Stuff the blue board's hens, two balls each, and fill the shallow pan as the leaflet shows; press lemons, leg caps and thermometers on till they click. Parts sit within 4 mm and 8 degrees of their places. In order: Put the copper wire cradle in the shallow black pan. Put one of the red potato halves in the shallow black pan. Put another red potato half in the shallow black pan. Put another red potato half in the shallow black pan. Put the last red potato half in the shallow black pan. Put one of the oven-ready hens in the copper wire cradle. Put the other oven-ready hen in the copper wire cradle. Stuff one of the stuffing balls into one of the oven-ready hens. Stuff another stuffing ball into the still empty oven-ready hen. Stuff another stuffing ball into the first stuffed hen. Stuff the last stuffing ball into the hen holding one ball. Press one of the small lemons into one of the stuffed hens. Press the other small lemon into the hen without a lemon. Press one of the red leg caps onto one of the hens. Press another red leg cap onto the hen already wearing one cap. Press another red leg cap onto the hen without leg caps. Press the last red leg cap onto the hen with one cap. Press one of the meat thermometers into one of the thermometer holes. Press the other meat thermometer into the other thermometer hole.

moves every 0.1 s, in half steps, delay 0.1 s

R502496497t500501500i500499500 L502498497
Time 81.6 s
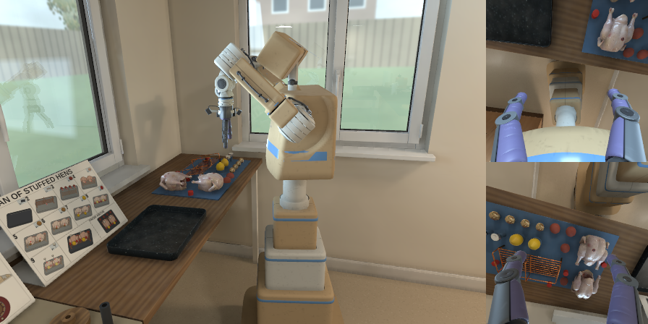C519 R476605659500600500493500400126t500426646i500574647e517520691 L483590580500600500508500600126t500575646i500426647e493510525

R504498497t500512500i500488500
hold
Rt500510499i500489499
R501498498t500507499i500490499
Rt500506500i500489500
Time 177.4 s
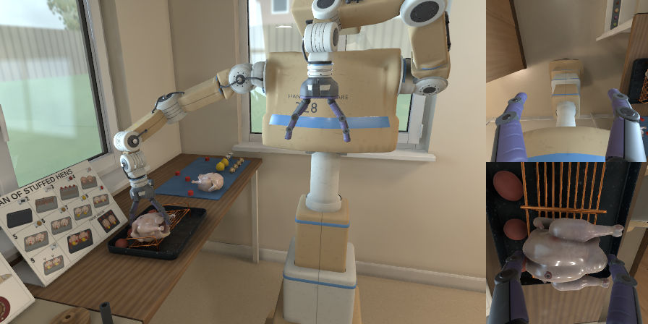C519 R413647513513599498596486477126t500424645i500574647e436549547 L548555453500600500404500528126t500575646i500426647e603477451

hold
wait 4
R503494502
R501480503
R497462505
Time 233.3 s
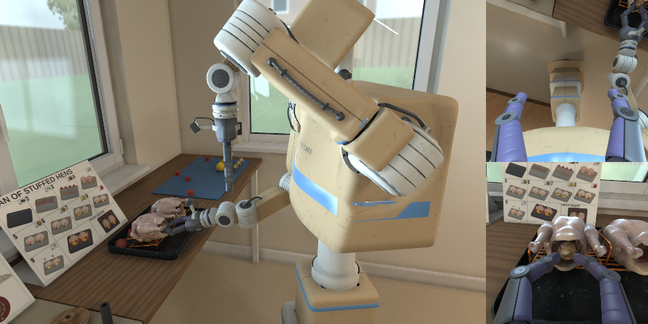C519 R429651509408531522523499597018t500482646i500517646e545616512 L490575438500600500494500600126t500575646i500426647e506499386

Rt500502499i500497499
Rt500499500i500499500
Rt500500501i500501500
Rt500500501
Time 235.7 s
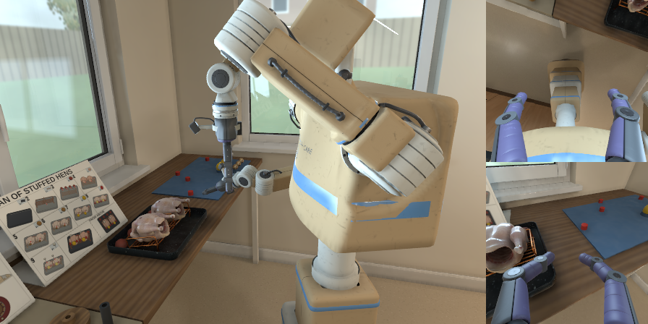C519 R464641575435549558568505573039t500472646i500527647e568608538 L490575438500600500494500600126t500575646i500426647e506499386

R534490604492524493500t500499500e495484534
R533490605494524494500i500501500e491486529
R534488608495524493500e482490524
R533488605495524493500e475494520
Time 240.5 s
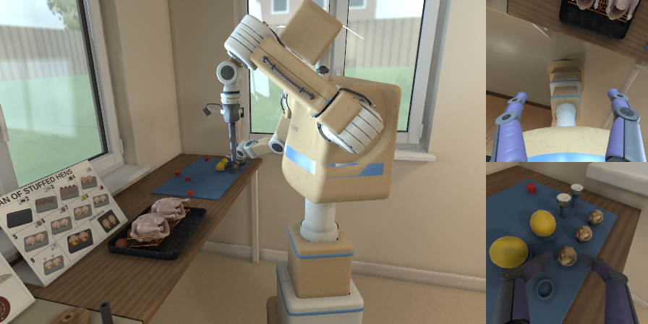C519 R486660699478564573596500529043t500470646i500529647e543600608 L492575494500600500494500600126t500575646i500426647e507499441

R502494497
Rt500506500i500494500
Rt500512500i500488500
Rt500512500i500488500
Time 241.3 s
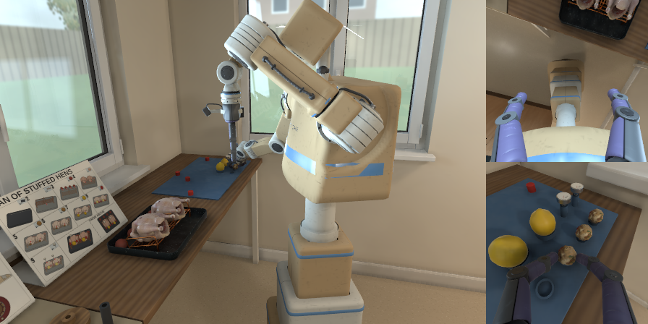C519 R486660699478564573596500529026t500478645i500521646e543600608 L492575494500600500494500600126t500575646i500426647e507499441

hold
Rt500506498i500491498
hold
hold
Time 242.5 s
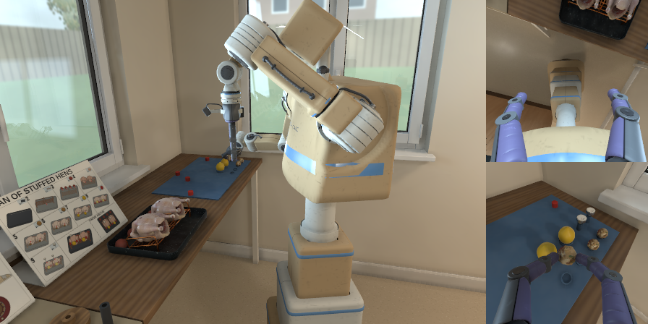C519 R475642684468560573590495544026t500479646i500521646e554601607 L492575493500600500494500600126t500575646i500426647e507499441

R441482401510472499500e509504496
R446482399510472499500e505502498
R450484397509472500500e503500499
R455486397508474502500e497500498
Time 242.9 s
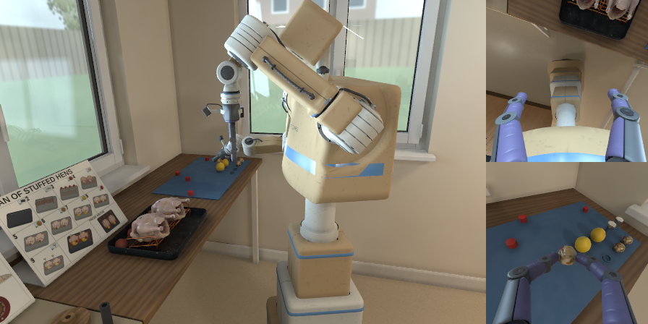C519 R463638662454556569579490561026t500479646i500521646e556601607 L492575494500600500494500600126t500575646i500426647e507499441

R459488392506476501500e492502498
R462488387505476503500e488502498
R467490387504476505500e482506495
R471492388504478505500e480510487
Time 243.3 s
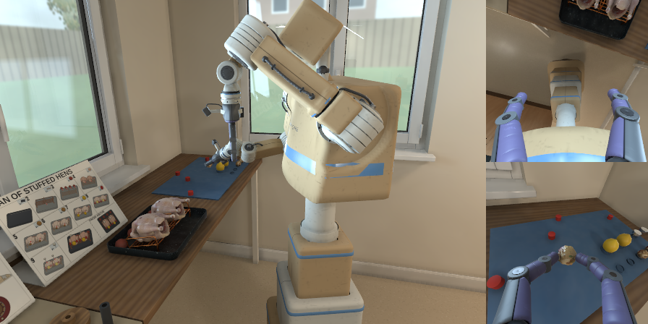C519 R454636638441552562567488574026t500479646i500521646e554602606 L492575493500600500494500600126t500575646i500426647e507499441

R476494388504478505500e477516476
R480496388503480506500e477522467
R484496386502480508500e479526459
R486498385502480508500e484528450
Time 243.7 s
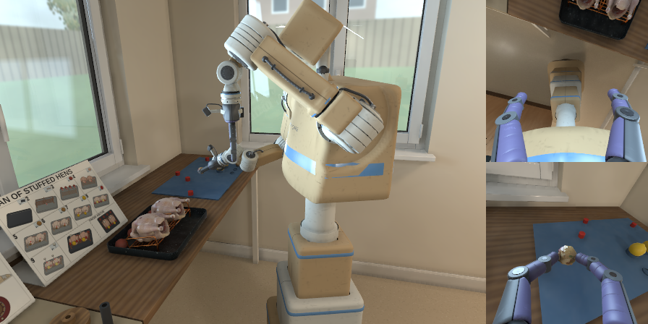C519 R448636613430548553555489583026t500479646i500521646e549606600 L492575493500600500494500600126t500575646i500426647e507499441

R492500383502482508500e490528444
R497500386502482508500e494526444
R500500385500482509500e499524444
R504504383499482511500e502522444
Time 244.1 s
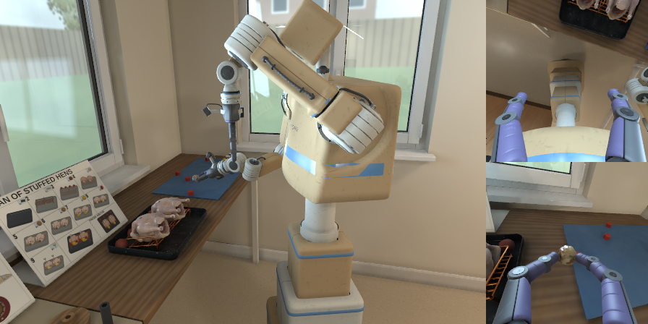C519 R447637588420543542543491590026t500479646i500521646e548612587 L492575493500600500494500600126t500575646i500426647e507499441

R510506384499484511500e506518444
R514508384499484511500e511514444
R519508384497484510500e513512443
R523508389496486511500e514508446
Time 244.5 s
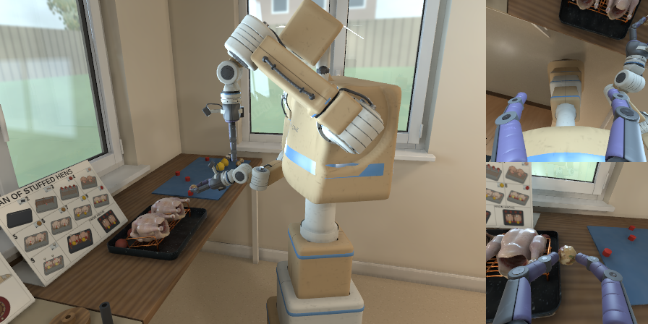C519 R449639562413537532533496594026t500479646i500521646e550616574 L492575493500600500494500600126t500575646i500426647e507499441

R525510397496488511500e513506452
R524508408497488510500
R518506427496490507500
R513504452497494505500
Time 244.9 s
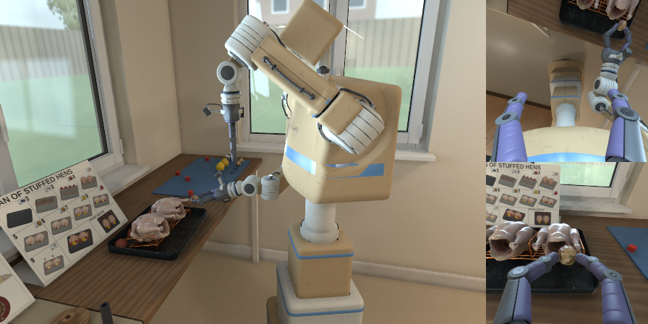C519 R453641542408531523525501597026t500479646i500521646e553617564 L492575493500600500494500600126t500575646i500426647e507499441

R508500477
R504498493500498500500 L503498499
hold
hold
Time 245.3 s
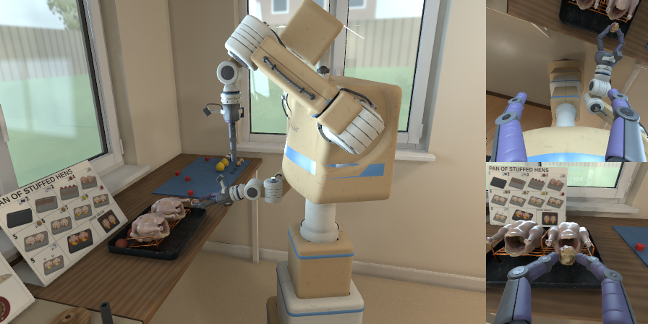C519 R454641539407531522523501597026t500479646i500521646e554617563 L492575493500600500494500600126t500575646i500426647e507499441

hold
hold
hold
R503498499
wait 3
R486510504
R470522508
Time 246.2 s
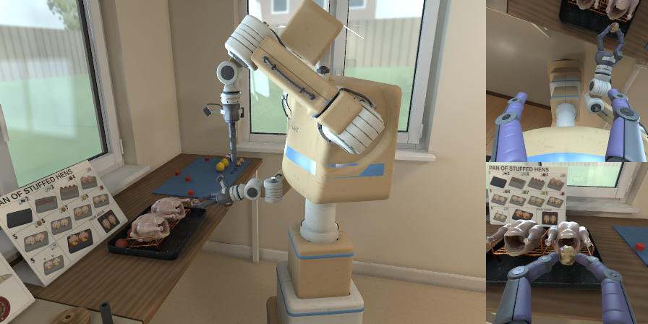C519 R454642539407531522523501597026t500479646i500521646e553617563 L492575493500600500494500600126t500575646i500426647e507499441

R456528512
R454526513499500497500
R456522512
R463514509
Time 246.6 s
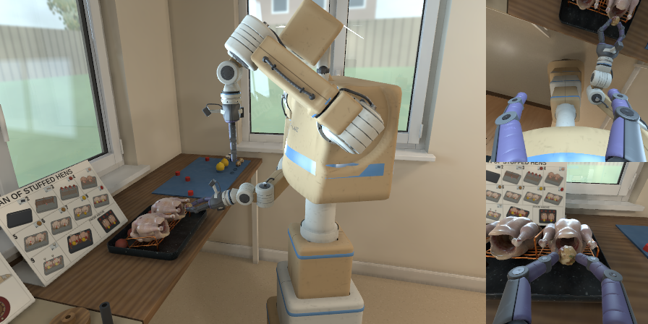C519 R444648542408531522524501597026t500479646i500521646e546616563 L492576493500600500494500600126t500575646i500426647e507499441

R472506505500500500500
R480502503
R492500502
hold
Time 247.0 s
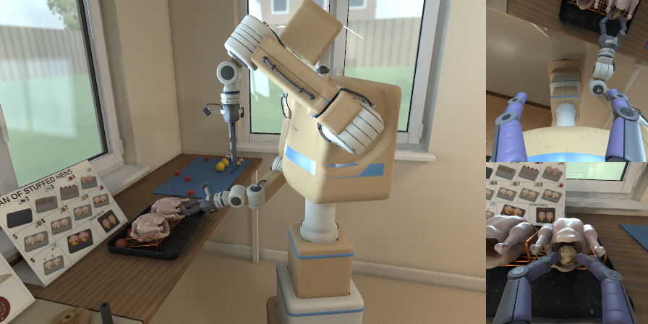C519 R438650544408531522524501597026t500479646i500521646e543616562 L492575493500600500494500600126t500575646i500426647e507499441

hold
hold
R503500499t500504499i500492498
R504502497t500503499i500493498
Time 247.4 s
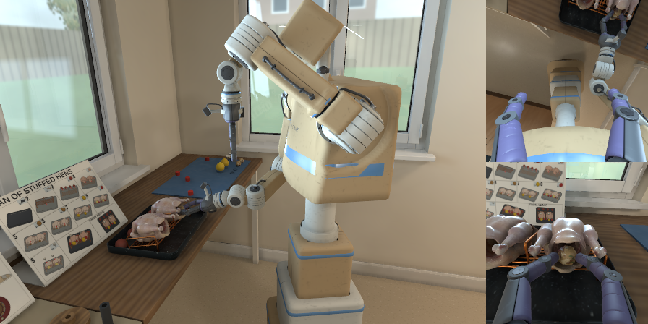C519 R438651544408532522524501597026t500479646i500521646e543616562 L492575493500600500494500600126t500575646i500426647e507499441

R505504496i500494498
R506504497t500502500i500495499e495498502
R505504498i500496499
R503504499
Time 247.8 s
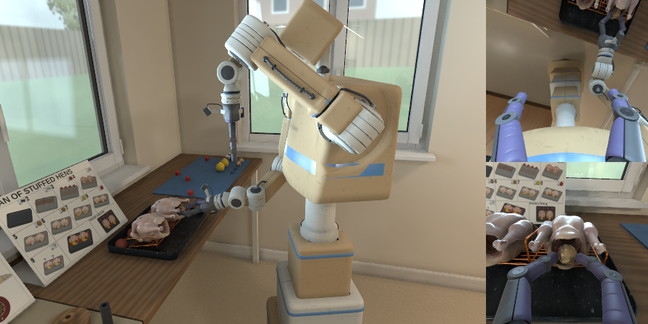C519 R439652543408531522524501597026t500478646i500521646e542616562 L492575493500600500494500600126t500575646i500426647e507499441

R504504497t500502499i500497499
Rt500503499
R501498498
R500496500
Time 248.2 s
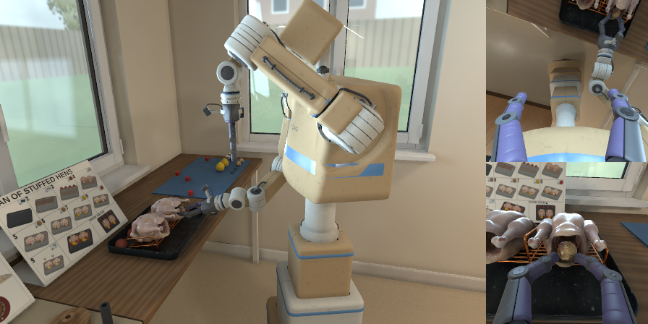C519 R439653543408532522524501597024t500479646i500520646e543616562 L492576493500600500494500600126t500575646i500426647e507499441

R497494501
R496492500
R496490500t500501500
R497490501
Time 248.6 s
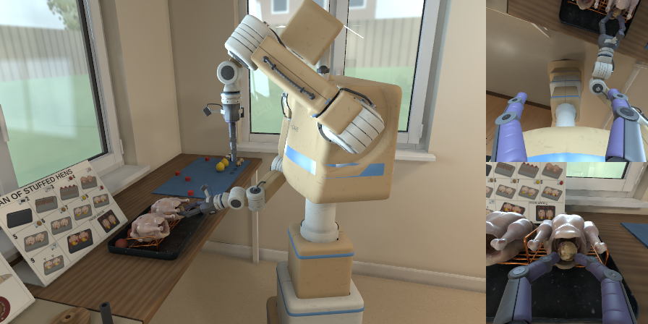C519 R438652543408532522524501597022t500481645i500519646e542616562 L492575493500600500494500600126t500575646i500426647e507499441

Ri500498500
Rt500501500
Rt500500501i500501500
Rt500501500i500499500
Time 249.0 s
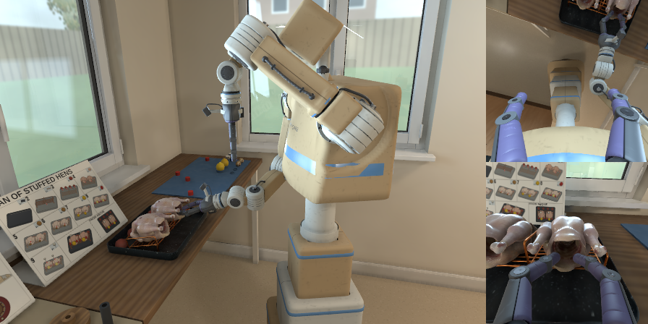C519 R438651544408532522524501597020t500481646i500517646e542616562 L492575494500600500494500600126t500575646i500426647e507499441

hold
R503498499t500501499i500498500
R506504497t500501500i500500501
R509508496t500501500i500499500
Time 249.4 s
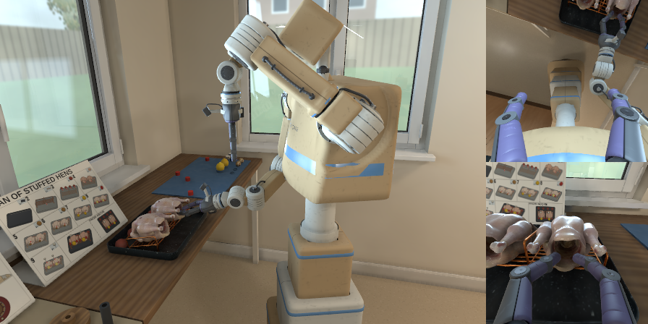C519 R438652544408532522524501597018t500482645i500517646e542616562 L492575494500600500494500600126t500575646i500426647e507499441

Rt500502500
hold
Ri500499500
R503498499t500499501i500501501
R505500498t500501500i500499500
Rt500499501i500500501
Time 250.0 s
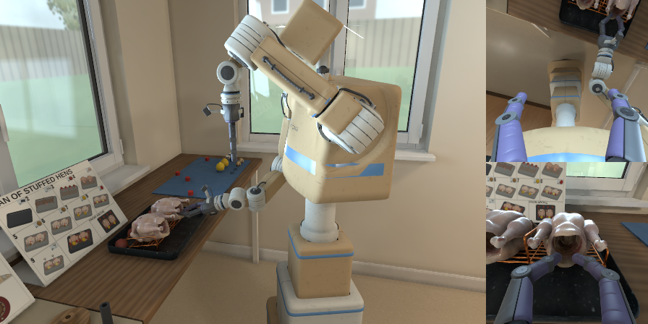C519 R439653543408532522524501597016t500484646i500516646e543616562 L492575493500600500494500600126t500575646i500426647e507499441

R504500497
hold
R498496499
R496492500
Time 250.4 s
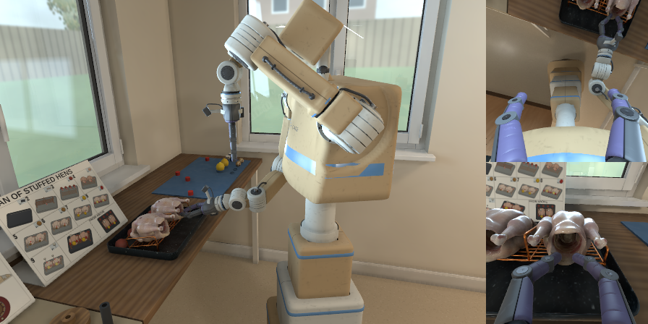C519 R439653543408532522524501597016t500483646i500516647e543616561 L492575493500600500494500600126t500575646i500426647e507499441

R495486502
R495486502
R497490501
R500492500
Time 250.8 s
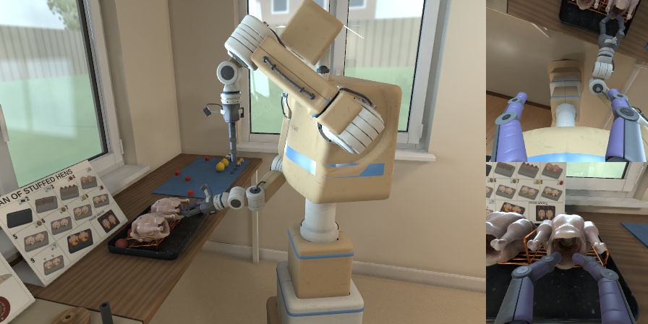C519 R438652543408532522524501597017t500483646i500516647e542616562 L492576493500600500494500600126t500575646i500426647e507499441

hold
hold
R522490494t500498500i500502500
R541482488t500495500i500505500
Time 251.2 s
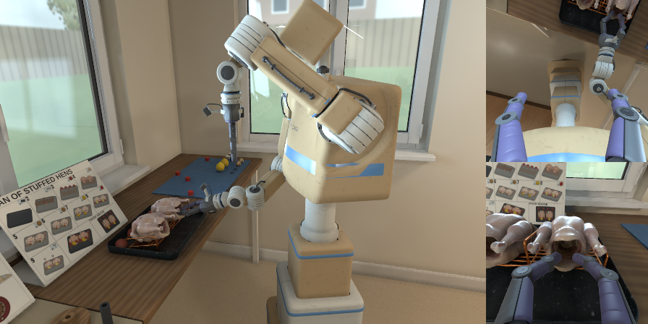C519 R438651544408532522524501597017t500483646i500516647e543616562 L492575493500600500494500600126t500575646i500426647e507499441

R557470488500500500500
R559456492501500498500t500496500i500505500
R523436517499500493500t500492500i500508500e509500528
R478424547497500489500t500495500i500505500
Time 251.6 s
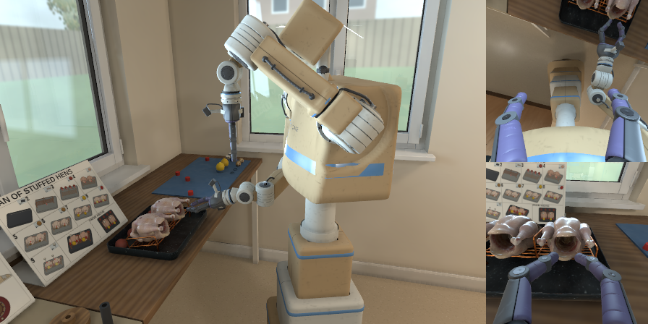C519 R449644542408534522523501597027t500478646i500522647e550616566 L492575493500600500494500600126t500575646i500426647e507499441

R445442570496500486500t500494500i500507500
R431462583497500485500
R429480586496500482500
R427490590496498482500
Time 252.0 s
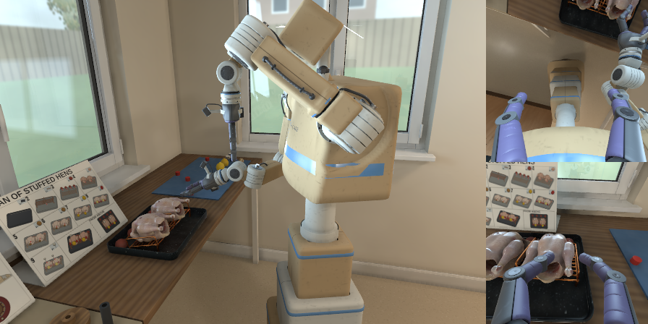C519 R436634558413544521523501597042t500471646i500529647e540614578 L492576494500600500494500600126t500575646i500426647e507499441

R427498590497498480500
R427504590496500479500
R434508582495500481500
R441512573495498484500
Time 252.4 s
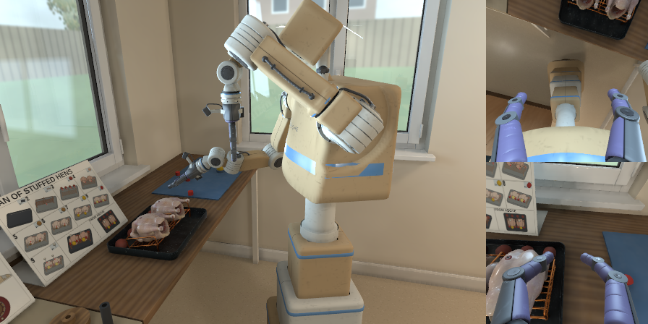C519 R420635578420557520524499597043t500470646i500530647e530609585 L492575494500600500494500600126t500575646i500426647e507499441

R459510553495498488500e456482496
R473506535496498491500e463484500
R487500516
hold
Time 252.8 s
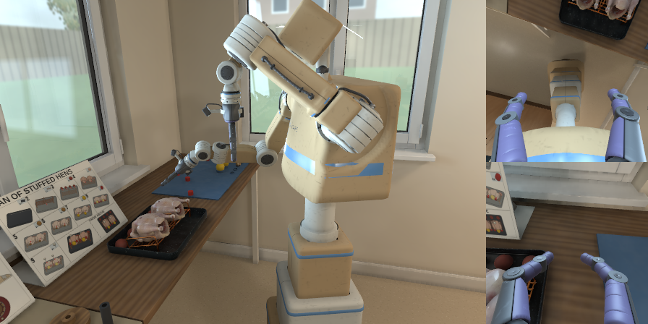C519 R411637589425564518523499597043t500470646i500530647e523606585 L492576494500600500494500600126t500575646i500426647e507499441

R502496497
hold
hold
hold
B500497497
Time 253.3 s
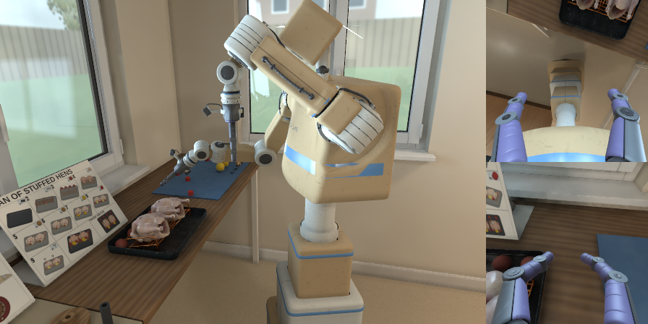C519 R411637589425564518523500597043t500470646i500530647e523606585 L492575494500600500494500600126t500575646i500426647e507499441

B500489487
B500478474
B500467462
B499458451
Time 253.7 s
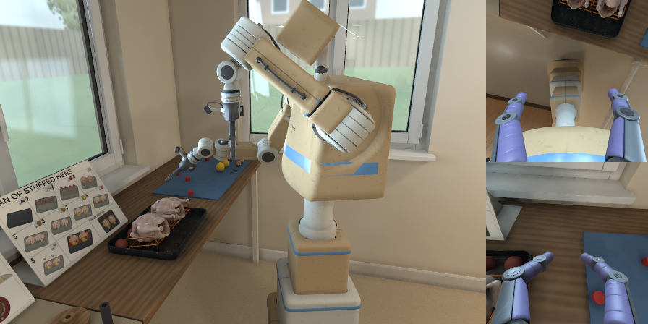C519 R418637609427564523530499595043t500470646i500530647e529606597 L492575507500600500502500600126t500575646i500426647e503499455

B498451442
B498444435
B497442432
B497440431
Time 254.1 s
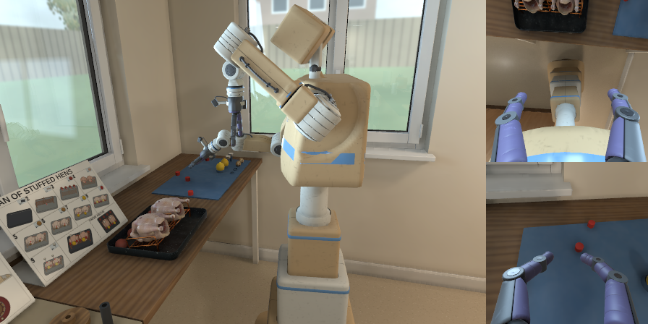C519 R444638658433564537547500588043t500470646i500530647e551606624 L496576545500600500521500598126t500575646i500426647e497498490

B498443434
B498448439
B498454447
B499464458
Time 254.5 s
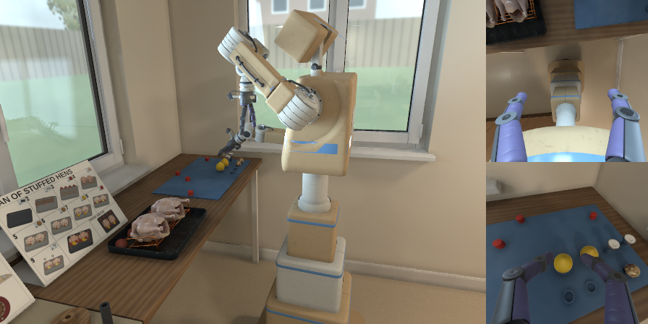C519 R477638701440564548563500578043t500470646i500530647e575606647 L508575579500600499538501592126t500575646i500426647e498498525

B500473468
B500485483
hold
hold
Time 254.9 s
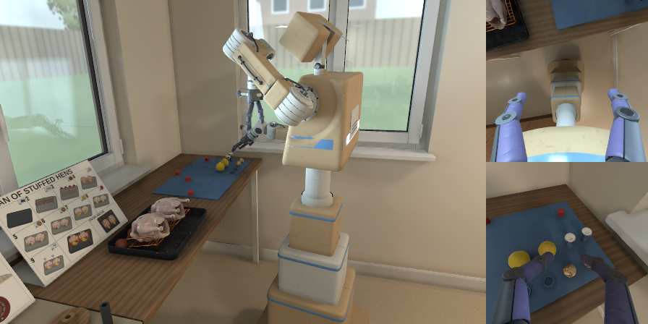C519 R489637713443564552567500574043t500470646i500530647e584606654 L513575590500600500544500590126t500575646i500426647e499498536

hold
hold
hold
hold
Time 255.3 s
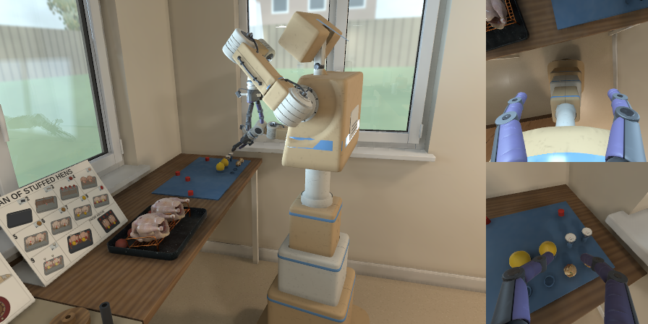C519 R489637713443564552567500574043t500470646i500530647e584606654 L513575590500600500544500590126t500575646i500426647e500499537

hold
hold
hold
hold
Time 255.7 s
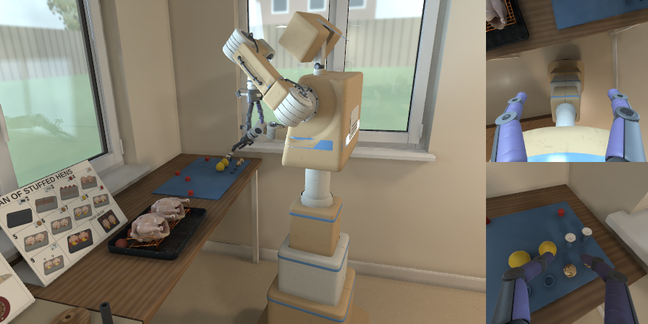C519 R489637712443564552567500574043t500470646i500530647e584606654 L512575589500600500544500590126t500575646i500426647e500499536

R504516500
R509536500
R511554501
R511566501500502500500
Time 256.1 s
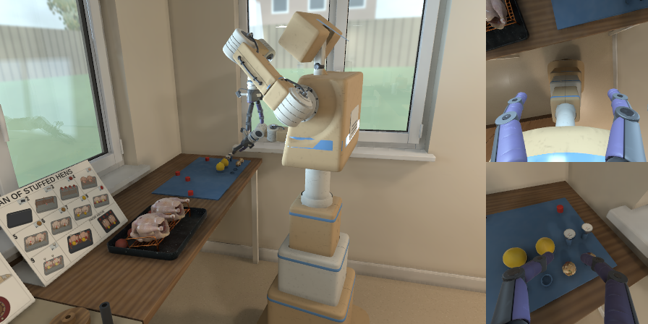C519 R490643713443564552568500574043t500470646i500530647e585606653 L513575590500600500544500590126t500575646i500426647e500499536

R511564501
R509554500
R505542498
R502528497
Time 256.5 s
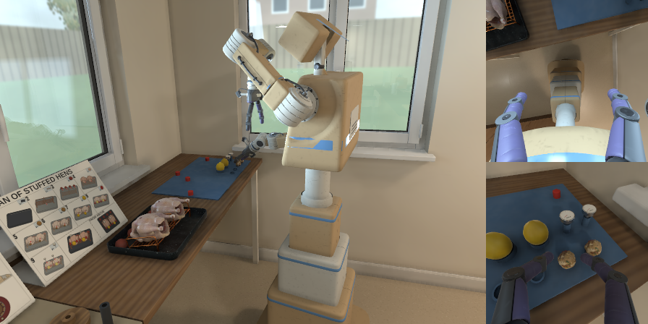C519 R492658714444564552568500573043t500470646i500530647e584607651 L513575590500600500544500590126t500575646i500426647e500499536

R502512497
hold
hold
Rt500507500i500493500
Rt500513500i500487500
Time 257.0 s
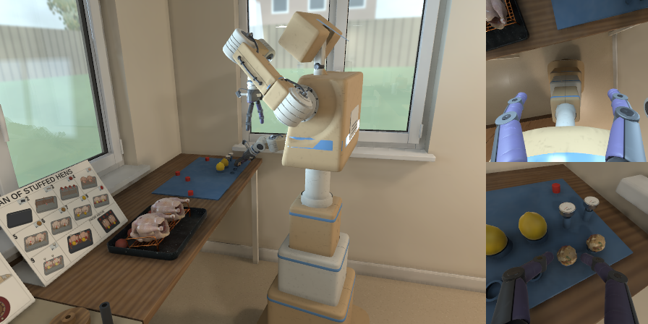C519 R492660714444564552568500573043t500470646i500530647e583607651 L513575590500600500544500590126t500575646i500426647e500499536

Rt500512500i500487500
Rt500503499i500495499
Rt500505497i500492496
Rt500506497i500490496
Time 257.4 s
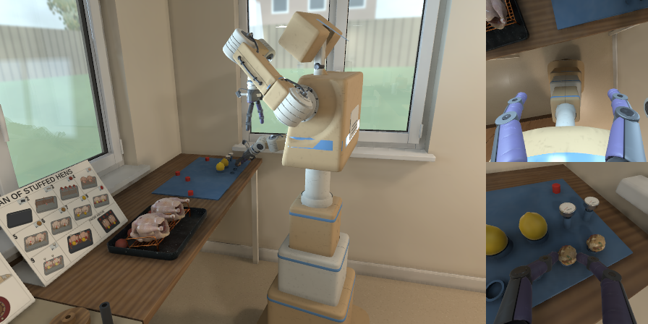C519 R492660714444564552568500573028t500478647i500522648e583607651 L513575590500600500544500590126t500575646i500426647e500499537

Rt500509497i500489496
hold
hold
hold
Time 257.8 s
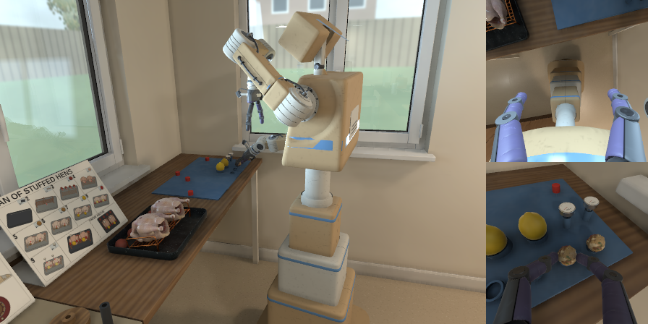C519 R492660714444564552568500573026t500479646i500522647e583607651 L513575590500600500544500590126t500575646i500426647e500499536

hold
hold
R500494496
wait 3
R501478498e503496511
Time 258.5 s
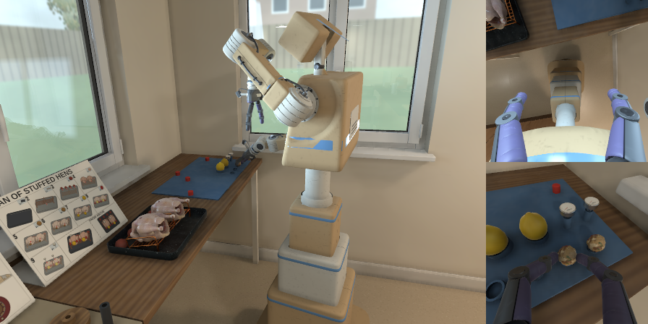C519 R492660714444564552568500573026t500479646i500522647e583607651 L513575590500600500544500590126t500575646i500426647e500499536

R501456498
R499438493499498502500
R496430482501494503500
R488444452506486510500
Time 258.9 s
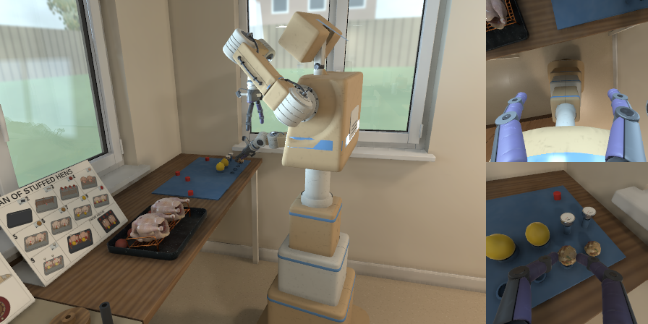C519 R491650713443564552567501574026t500479646i500522647e586608652 L513575590500600500544500590126t500575646i500426647e500499536

R478464421509476517500
R472478402512470520500e535514478
R471486397512468520500e534512480
R472490395512466523500e526512478
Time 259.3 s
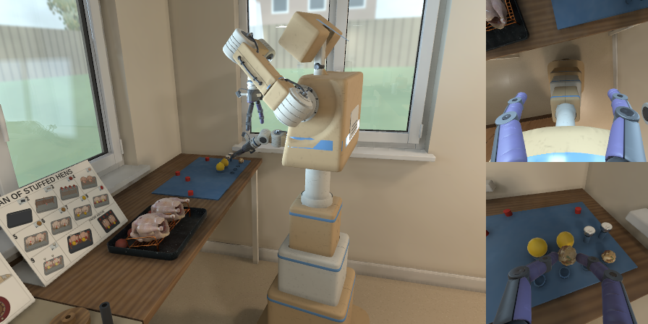C519 R486643696427553544553502585026t500479646i500522647e594611647 L513575589500600500544500590126t500575646i500426647e500499536

R471492397512466523500e519510478
R473490405512468520500
R476492420509474517500
R484494438507480513500
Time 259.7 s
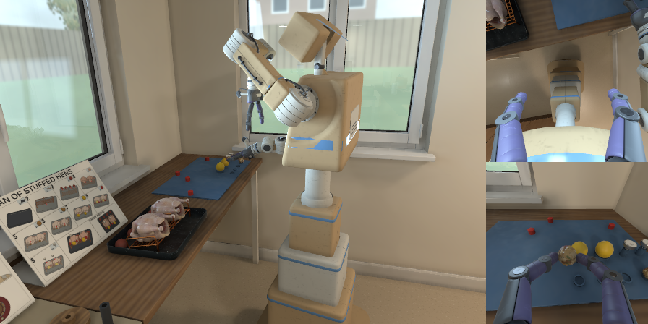C519 R479641674412538528531501595026t500479646i500522647e597613642 L513575590500600500544500590126t500575646i500426647e500499537

R489494457504486509500
R495494476502492505500
hold
hold
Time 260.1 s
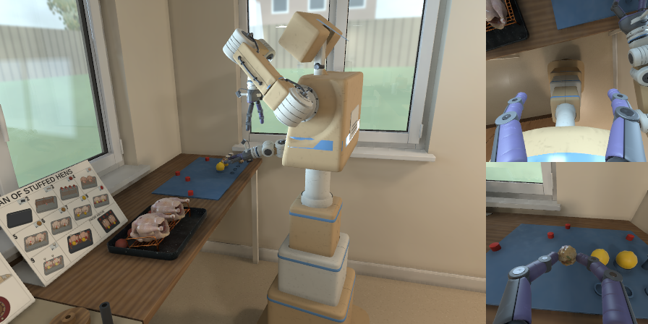C519 R477641667408532521523500597026t500479646i500522647e598613642 L513575590500600500544500590126t500575646i500426647e500499537

hold
hold
hold
B499503500
B498508500
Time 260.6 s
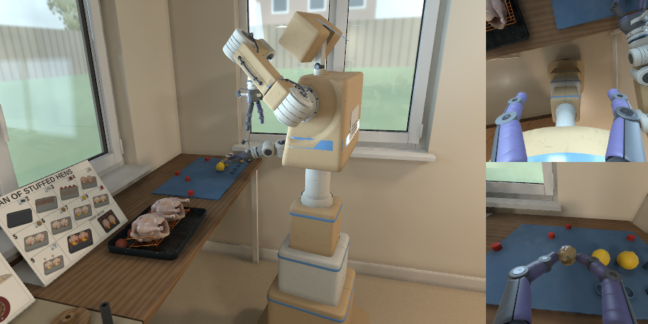C519 R477641666408532521522500597026t500479646i500522647e597613641 L513576589500600500544500590126t500575646i500426647e500499536

R500496496 B496514500
B494521500
B493527500
B492531500
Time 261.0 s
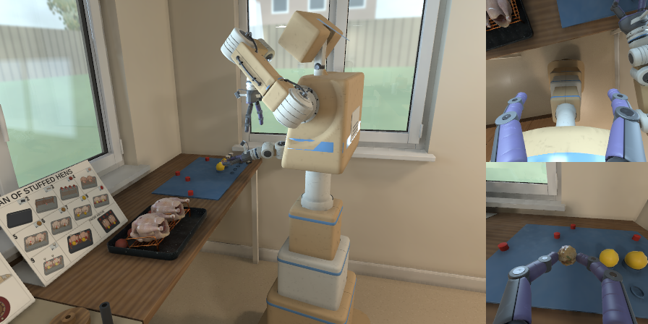C519 R475641657408532521522500597026t500479646i500522647e596613632 L511575580500600500544500590126t500575646i500426647e498498527

B490537500
B489541500
B487547500
B486550500
